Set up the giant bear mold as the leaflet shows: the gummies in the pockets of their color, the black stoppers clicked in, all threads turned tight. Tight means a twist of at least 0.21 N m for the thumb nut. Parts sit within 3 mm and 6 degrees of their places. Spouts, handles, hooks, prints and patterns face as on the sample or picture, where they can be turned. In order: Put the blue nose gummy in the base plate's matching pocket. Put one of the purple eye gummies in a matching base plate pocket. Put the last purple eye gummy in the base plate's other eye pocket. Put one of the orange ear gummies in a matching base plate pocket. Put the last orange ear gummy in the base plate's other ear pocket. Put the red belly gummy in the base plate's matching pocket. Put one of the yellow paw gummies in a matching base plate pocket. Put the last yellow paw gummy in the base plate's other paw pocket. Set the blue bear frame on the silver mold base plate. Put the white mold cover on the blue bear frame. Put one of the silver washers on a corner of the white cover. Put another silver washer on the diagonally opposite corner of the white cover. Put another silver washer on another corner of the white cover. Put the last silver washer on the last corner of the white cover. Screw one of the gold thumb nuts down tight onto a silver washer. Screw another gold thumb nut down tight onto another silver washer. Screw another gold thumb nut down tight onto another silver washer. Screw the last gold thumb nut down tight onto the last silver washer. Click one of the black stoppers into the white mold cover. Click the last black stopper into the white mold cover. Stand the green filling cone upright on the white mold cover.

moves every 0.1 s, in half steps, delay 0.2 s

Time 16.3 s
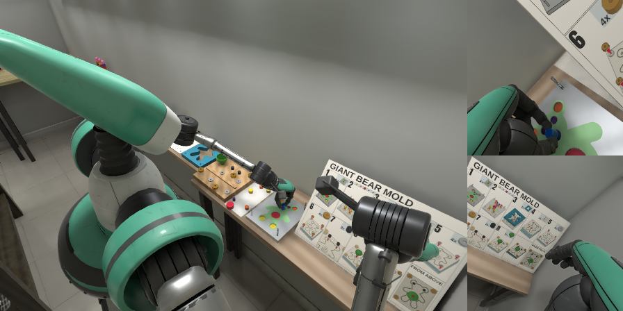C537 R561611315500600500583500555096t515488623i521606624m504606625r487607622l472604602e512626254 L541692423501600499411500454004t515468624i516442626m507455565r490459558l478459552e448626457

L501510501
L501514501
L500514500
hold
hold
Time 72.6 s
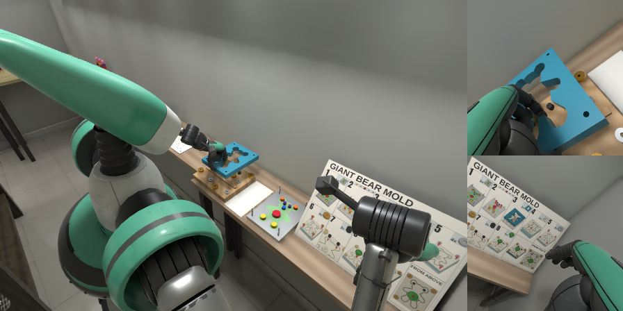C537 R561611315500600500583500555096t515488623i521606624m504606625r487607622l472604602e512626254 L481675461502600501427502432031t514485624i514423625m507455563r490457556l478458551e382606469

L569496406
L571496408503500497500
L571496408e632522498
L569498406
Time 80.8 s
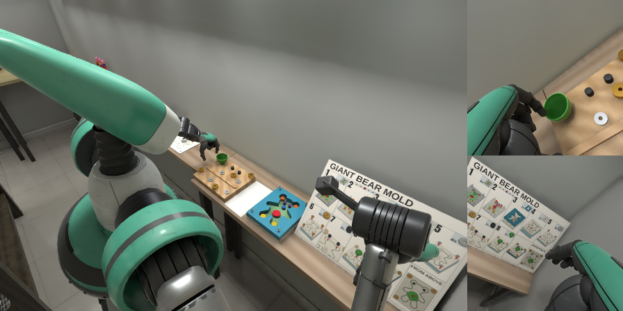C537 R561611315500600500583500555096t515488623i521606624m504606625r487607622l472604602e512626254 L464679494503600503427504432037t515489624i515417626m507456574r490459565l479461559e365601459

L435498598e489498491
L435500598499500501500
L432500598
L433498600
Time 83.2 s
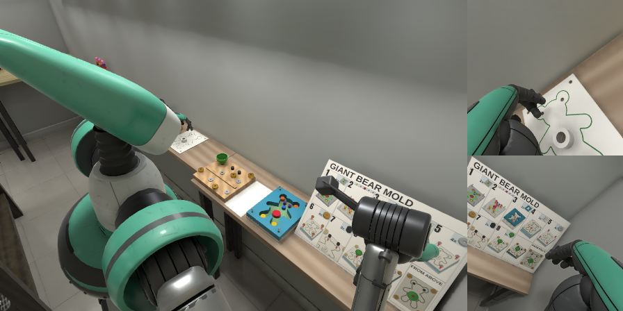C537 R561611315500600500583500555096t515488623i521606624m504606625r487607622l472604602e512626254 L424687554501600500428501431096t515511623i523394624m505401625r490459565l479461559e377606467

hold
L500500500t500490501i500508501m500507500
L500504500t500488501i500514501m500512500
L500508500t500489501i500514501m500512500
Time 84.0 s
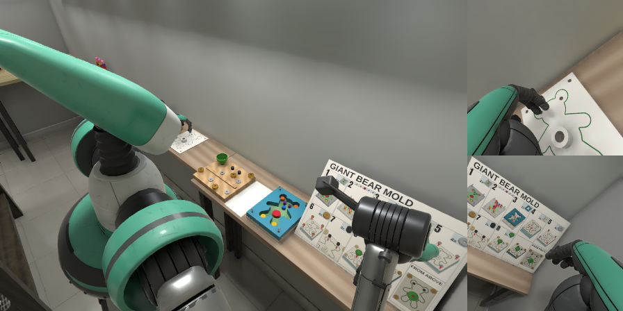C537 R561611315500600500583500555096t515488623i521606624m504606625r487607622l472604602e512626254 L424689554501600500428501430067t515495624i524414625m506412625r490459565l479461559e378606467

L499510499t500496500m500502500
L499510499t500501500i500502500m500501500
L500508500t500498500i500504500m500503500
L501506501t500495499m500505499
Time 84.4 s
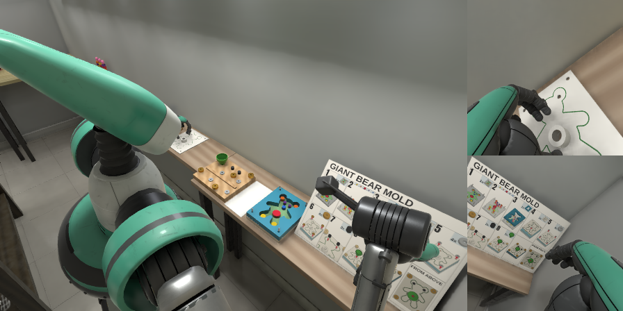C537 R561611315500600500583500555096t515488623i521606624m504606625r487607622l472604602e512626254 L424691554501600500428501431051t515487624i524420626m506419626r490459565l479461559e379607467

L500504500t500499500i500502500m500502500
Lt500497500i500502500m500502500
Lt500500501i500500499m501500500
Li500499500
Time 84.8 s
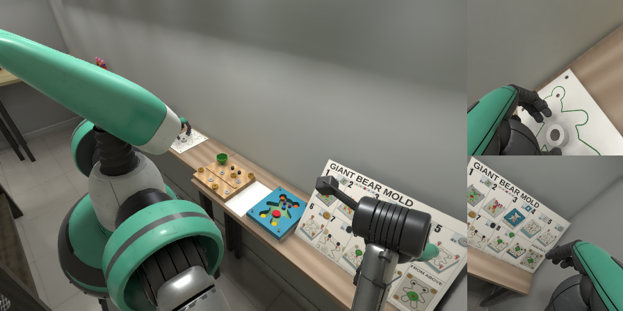C537 R561611315500600500583500555096t515488623i521606624m504606625r487607622l472604602e512626254 L424692554501600500428501430044t515483624i524424626m506423625r490459565l479461559e380607468

L500500500i500499500
L500508500
L500518500
L500526500
L500526500
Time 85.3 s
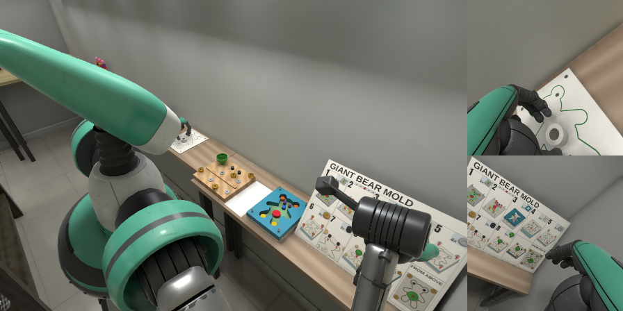C537 R561611315500600500583500555096t515488623i521606624m504606625r487607622l472604602e512626254 L424694554501600500428501431045t515483625i524423625m507423625r490459565l479461559e381608468

L500518500
hold
hold
Lt500497499i500502500m500502500
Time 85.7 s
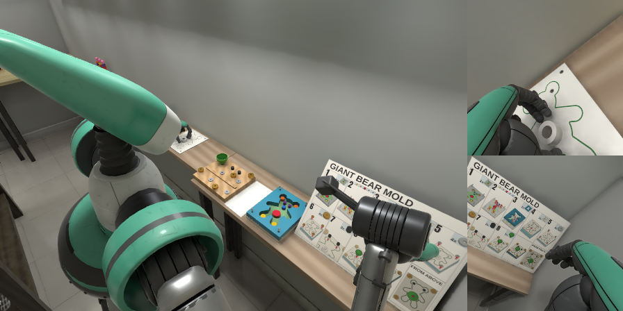C537 R561611315500600500583500555096t515488623i521606624m504606625r487607622l472604602e512626254 L424698554501600500428501430045t515483625i524423625m507423625r490459565l479461559e382610469

Lt500494499i500505500m500505500
hold
Lt500496500i500505500m500505500
Lt500497500i500505500m500505500
Lt500497500i500505500m500505500
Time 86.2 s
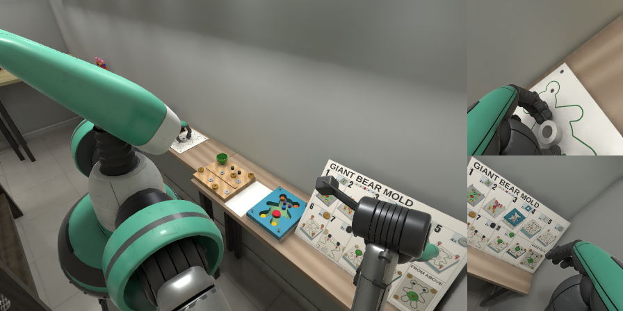C537 R561611315500600500583500555096t515488623i521606624m504606625r487607622l472604602e512626254 L424698554501600500428501430035t515478624i524428625m507428625r490459565l479461559e382610468

Lt500497500i500505500m500505500
Lt500497500i500505500m500505500
Lt500502500i500505500m500505500
Lt500496499i500502499m499502499
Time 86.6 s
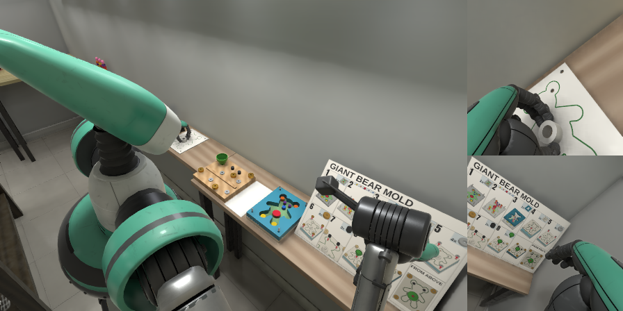C537 R561611315500600500583500555096t515488623i521606624m504606625r487607622l472604602e512626254 L424698554501600500428501430027t515476624i524433625m507433625r490459565l479461559e382610468

Lt501484496i499506498m499505497r500500498l500499498
Lt502472492i498509497m499509496r500500497l501500497
L500498500t503471490i498512496m500511495l501499497
L500486500i498514496m500513495r500500497l501499497
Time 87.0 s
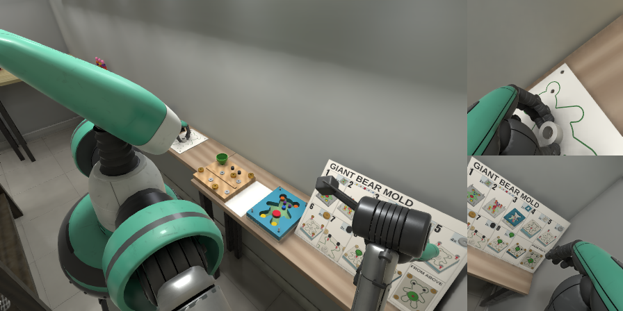C537 R561611315500600500583500555096t515488623i521606624m504606625r487607622l472604602e512626254 L424698554501600500428501430024t515474624i524435625m506435625r490459564l478461558e382610468

L500470500t503473491r500500497
L500452500500500500500t503474491i498515495l500500498
L501444499t502477492i498514495m499512495r500499497l500500498
L500456500t502479494i498512496m499511496l500500498
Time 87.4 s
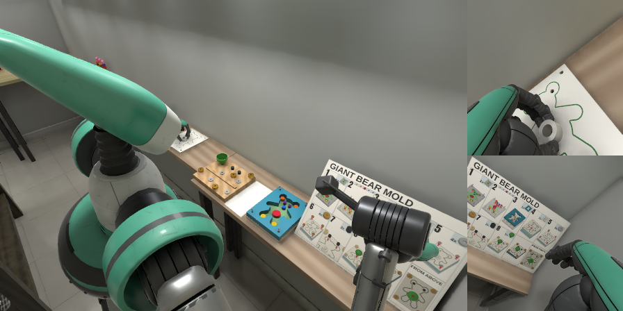C537 R561611315500600500583500555096t515488623i521606624m504606625r487607622l472604602e512626254 L424694554501600500428500430023t515472624i524434626m507435625r490459561l479460555e380608468

Lt503476492i498513496m499512495r500499497l500499498
Lt503474491i497515496m499513495l500499498
Li498515495r500499498
Ll500499499
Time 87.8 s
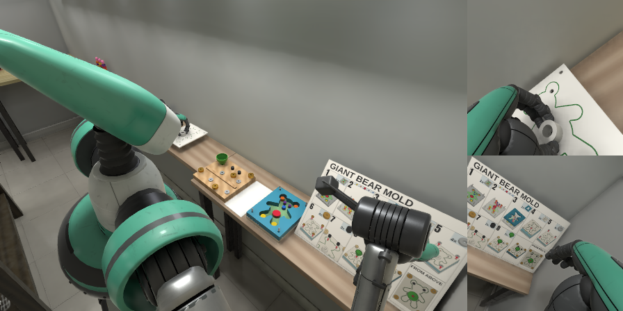C537 R561611315500600500583500555096t515488623i521606624m504606625r487607622l472604602e512626254 L424687554501600500428500431023t515473624i524435625m506435625r490458557l478459552e378606467

L502486496i498515495
L508460488
L522444470
L544444444500502500500
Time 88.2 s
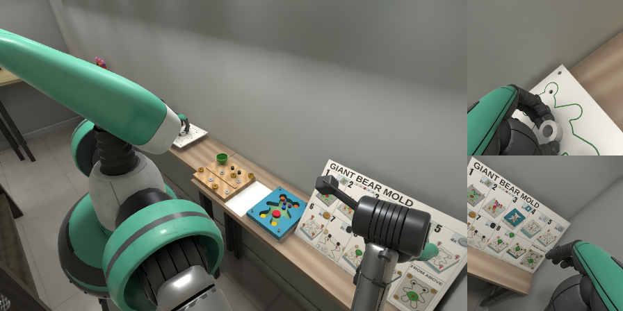C537 R561611315500600500583500555096t515488623i521606624m504606625r487607622l472604602e512626254 L424685553501600500428500431022t515473624i524435625m505436625r490458556l478458551e376605466

L563458420
L573474411
L575490407
L576498405
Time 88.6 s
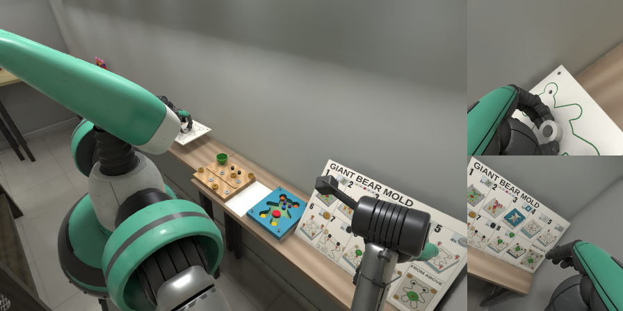C537 R561611315500600500583500555096t515488623i521606624m504606625r487607622l472604602e512626254 L433677541500600500427500431022t515473624i524435625m505436625r490458556l478458551e367601461

L576500405499502499500
L576498405
L576498405
L576498405
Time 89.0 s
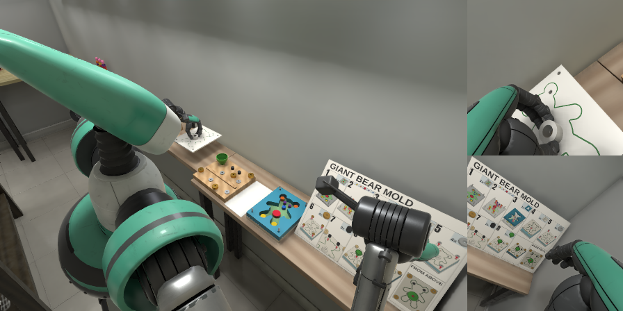C537 R561611315500600500583500555096t515488623i521606624m504606625r487607622l472604602e512626254 L449676522501600500427501432022t515473624i524435625m505436625r490458556l478458551e365600460

L575500404
L576498405500500497500t501473491
L576498405500502497500
L575498407
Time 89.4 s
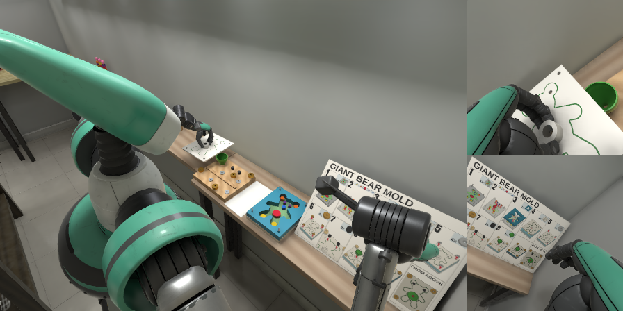C537 R561611315500600500583500555096t515488623i521606624m504606625r487607622l472604602e512626254 L464676503501600500427501432022t515473624i524435625m505436625r490458556l478458551e369601462

L574498405
L576498405
L576498405e573518531
L576498405500502500500e579518529
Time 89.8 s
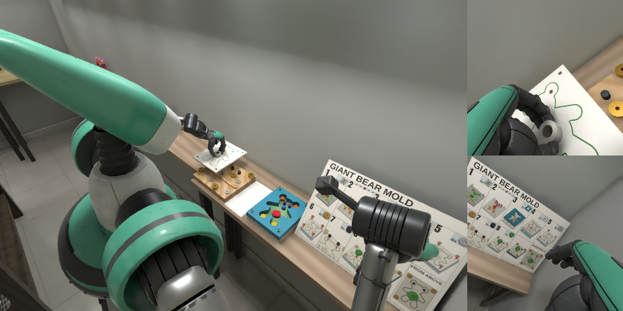C537 R561611315500600500583500555096t515488623i521606624m504606625r487607622l472604602e512626254 L479676484502600500426501433022t514473624i524435625m505436625r490458556l478458551e379605467

L575496407e589518525
L575500404
L575498407
L576498405
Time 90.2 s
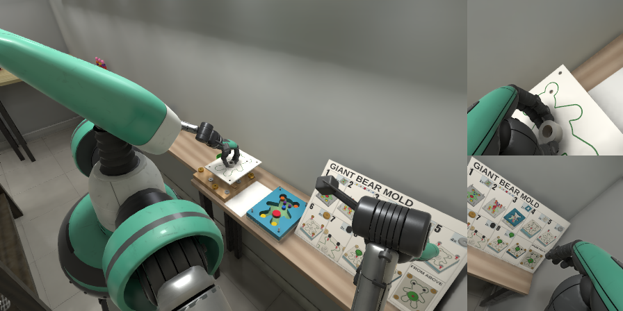C537 R561611315500600500583500555096t515488623i521606624m504606625r487607622l472604602e512626254 L494676465501600500425501433022t514473624i524435625m505436625r490458556l478458551e397609472

L575498407500502497500
L575498404e616520485
L574498405
L576496405
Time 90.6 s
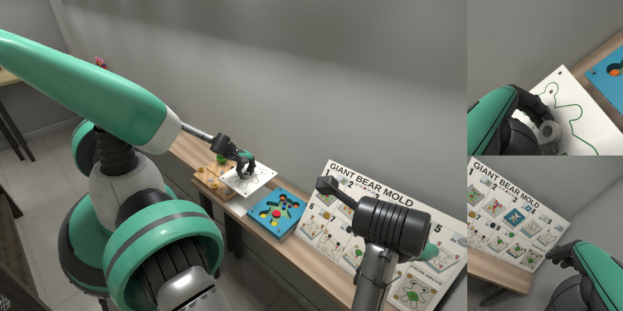C537 R561611315500600500583500555096t515488623i521606624m504606625r487607622l472604602e512626254 L511676443502600500425502434022t514473624i524435625m505436625r490458556l478458551e419615472

L575498407
L575498407e608514450
L564508416501502499500
L549522438
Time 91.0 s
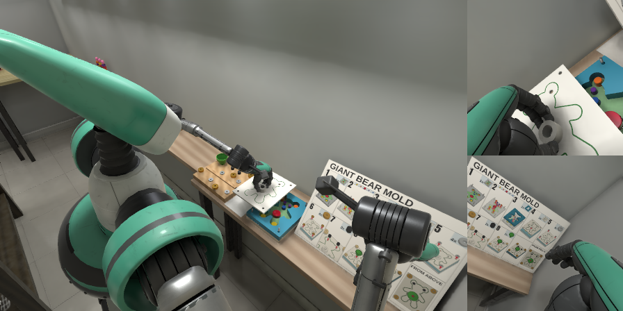C537 R561611315500600500583500555096t515488623i521606624m504606625r487607622l472604602e512626254 L524676426502600500425501434022t514473624i524435625m505436625r490458556l478458551e441619464

L528528462
L511516485
hold
hold
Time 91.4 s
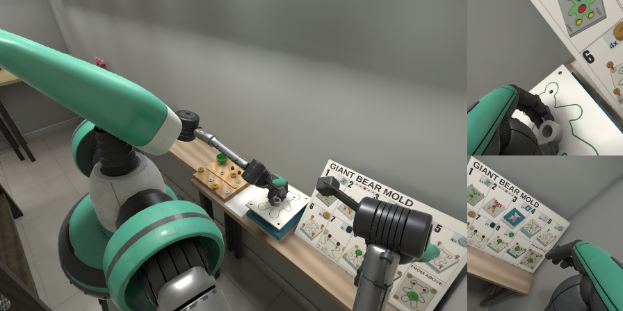C537 R561611315500600500583500555096t515488623i521606624m504606625r487607622l472604602e512626254 L533680415502600501424502434022t514473624i524435625m505436625r490458556l478458551e451622457

hold
L500502500
L501504499499502499500
L500506500
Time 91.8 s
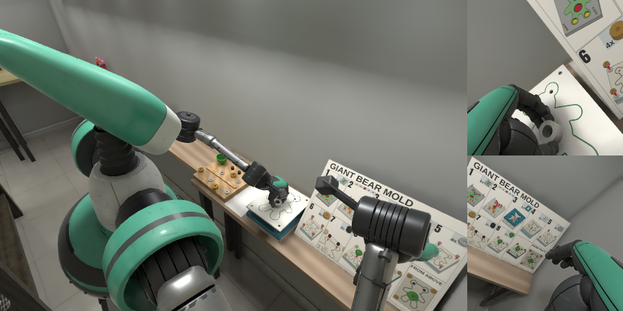C537 R561611315500600500583500555096t515488623i521606624m504606625r487607622l472604602e512626254 L533680415503600500424502435022t514473624i524435625m505436625r490458556l478458551e451622457

L499506501
L499508501t503474491i498516495m501512495
L500508500
hold
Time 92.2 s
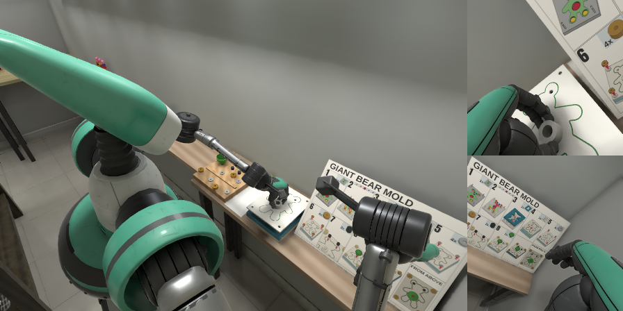C537 R561611315500600500583500555096t515488623i521606624m504606625r487607622l472604602e512626254 L533682415503600500424502435022t514473624i524435625m505436625r490458556l478458551e450623457

hold
L499498499
hold
hold
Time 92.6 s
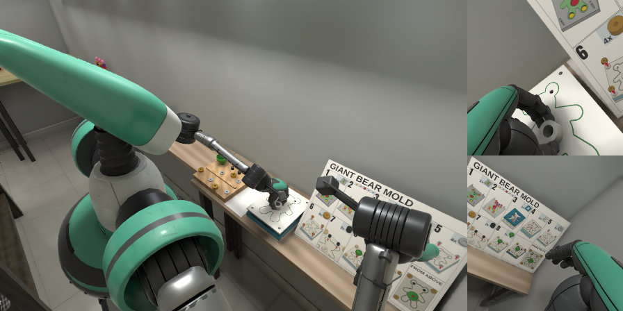C537 R561611315500600500583500555096t515488623i521606624m504606625r487607622l472604602e512626254 L534683415503600500424502435022t515473624i524435626m507436625r490458556l478458551e450623457

hold
L500508500
L499518501
L499520501500502500500
L500514503
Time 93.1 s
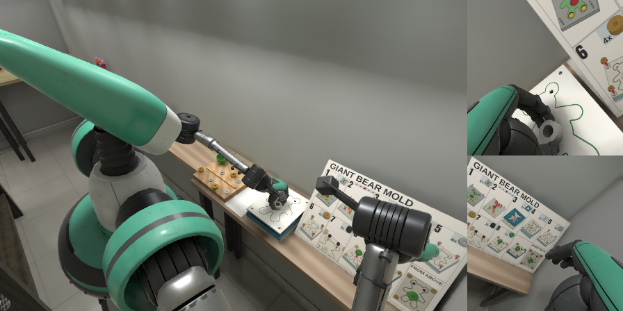C537 R561611315500600500583500555096t515488623i521606624m504606625r487607622l472604602e512626254 L533684415503600500424502435022t515473624i524435626m507436625r490458556l478458551e450624457

hold
hold
hold
L499500499t501486497i498508498m499506498
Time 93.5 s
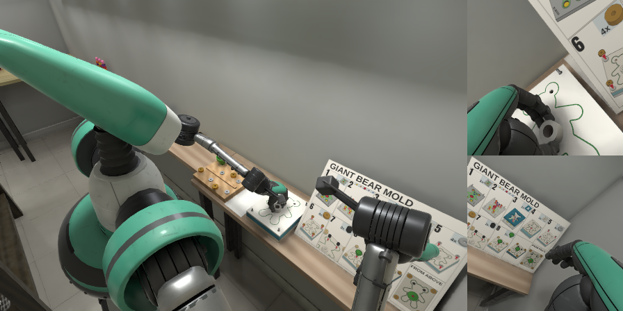C537 R561611315500600500583500555096t515488623i521606624m504606625r487607622l472604602e512626254 L533687415503600500423502436022t515473624i524435626m507436625r490458556l478458551e450625457

Lt501500500i500501500m500501500
L500498500t500501500i500499500m500499500
Lt500501500i500498500m501498500
Lt500501500i500498500m500498500
Lt500502500i500497500m500497500
L500500500t500506500i500493500m500493500r500501502l501502502
Lm500494500r500502506l501502503
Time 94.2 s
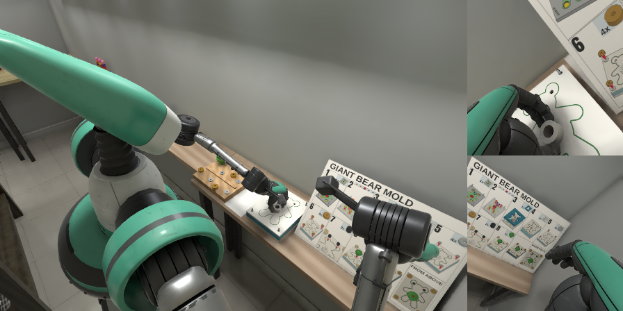C537 R561611315500600500583500555096t515488623i521606624m504606625r487607622l472604602e512626254 L533687415503600500423502436028t515476625i524432626m507433626r490458556l478458551e450625457

Lt500503500i499496500l500502506
Lt499500500m499498500l500501505
L499488499t500499500r500500502
L499466499500504500500r500500502e500478508
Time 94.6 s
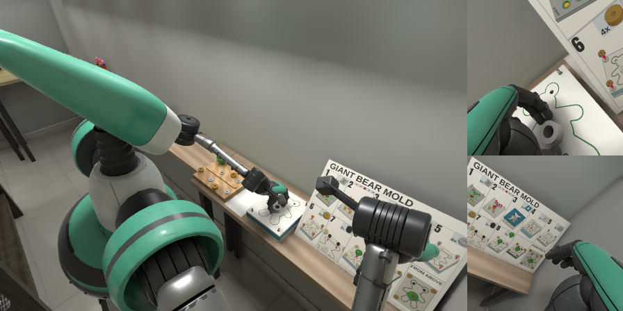C537 R561611315500600500583500555096t515488623i521606624m504606625r487607622l472604602e512626254 L533687415503600500423502436039t515481624i524426626m507427626r490460562l478461556e450625457

L485456510500512500500r500500502l501500502
L464462529500524500500r500500502
L444480545500532500500r500500502
L433490554500536500500
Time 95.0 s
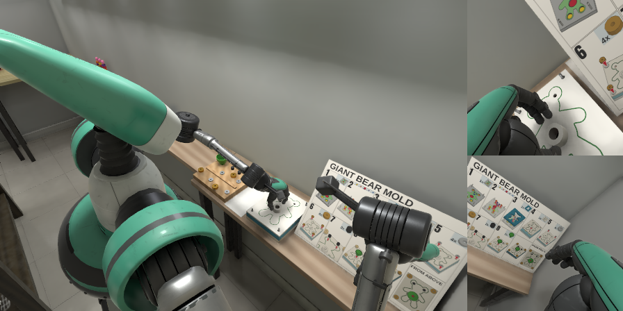C537 R561611315500600500583500555096t515488623i521606624m504606625r487607622l472604602e512626254 L532681416503600500420502440039t515480624i524426626m506426626r490460564l479461559e445621461

L427500557500536503500
L427500557500536503500e390468539
L429500555500536500500e391466528
L429498555500536500500
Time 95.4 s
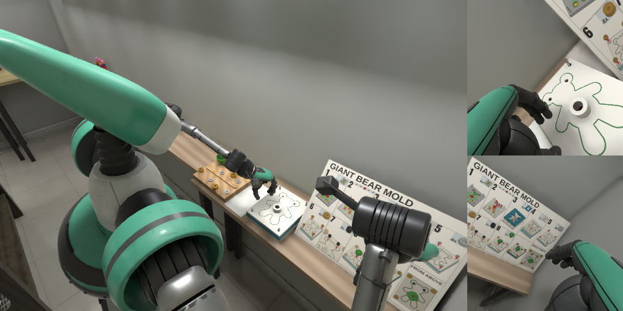C537 R561611315500600500583500555096t515488623i521606624m504606625r487607622l472604602e512626254 L518679427503600499408502462039t515480624i523426626m506426626r490460566l479461559e424616471

L426500555500536503500
L427500557500536503500
L427502557500536503500
L429500555501536501500
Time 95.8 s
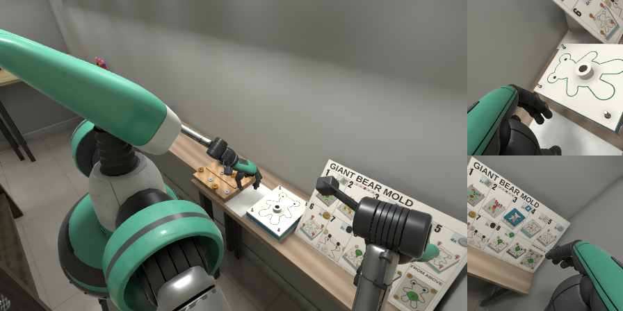C537 R561611315500600500583500555096t515488623i521606624m504606625r487607622l472604602e512626254 L504679438502600499401502486039t515480624i523426626m506426626r490460566l479461559e402610473

L429498555501536501500
L429500555501538501500
L429500558499538501500
L429500558499538501500
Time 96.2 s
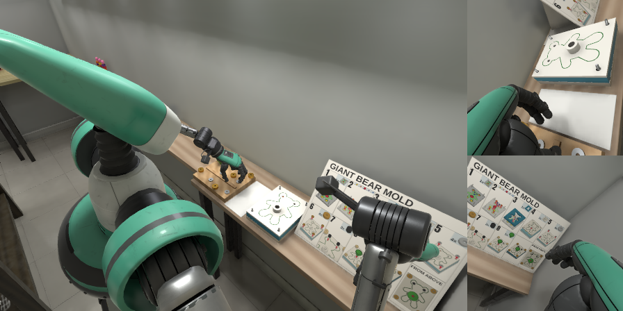C537 R561611315500600500583500555096t515488623i521606624m504606625r487607622l472604602e512626254 L489679449501600499401501511039t515480624i523426626m506426626r490460566l479461559e384605469

L430504554501536501500
L435510550501538501500
L445520541500536503500
L463532528499530501500
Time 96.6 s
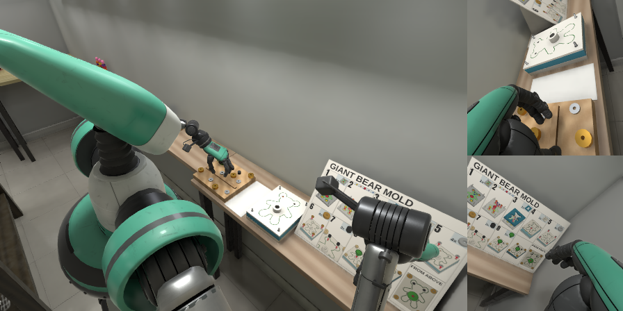C537 R561611315500600500583500555096t515488623i521606624m504606625r487607622l472604602e512626254 L475680461501600500406501535039t515480624i523426626m506426626r490460566l479461559e373604465

L481532514500522500500
L494520505
hold
hold
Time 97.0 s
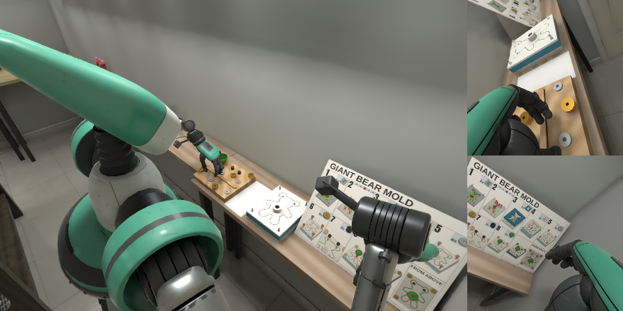C537 R561611315500600500583500555096t515488623i521606624m504606625r487607622l472604602e512626254 L468685466501600499415501552039t515480624i523426626m506426626r490460566l479461559e374604465

L499498499
hold
Lt500503501i500496501m500504498
Lt499513501i497485501m499517487
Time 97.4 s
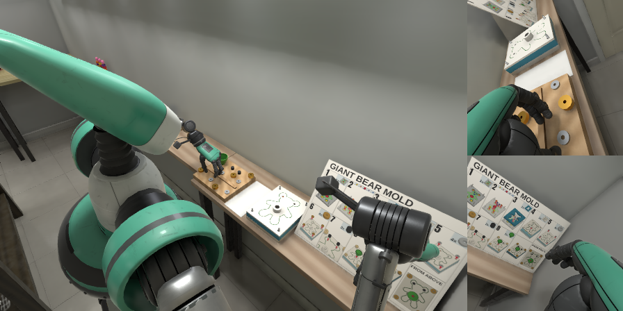C537 R561611315500600500583500555096t515488623i521606624m504606625r487607622l472604602e512626254 L468686466501600500415501552039t515480624i523426626m506426626r490460566l479461559e374604465

Lt500524501i495475500m499529467
Lt500527498i493474497m500524458
Lt501520497i494483496m501512464
hold
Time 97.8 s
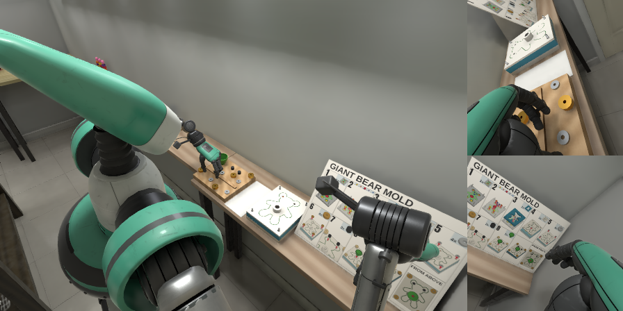C537 R561611315500600500583500555096t515488623i521606624m504606625r487607622l472604602e512626254 L468686466501600500415501552054t515498626i520406627m505450603r490460566l479461559e374604465

Lm501500492
Lm500500497
L500500500t500498501i500502501
L500504500t500492501i500508500
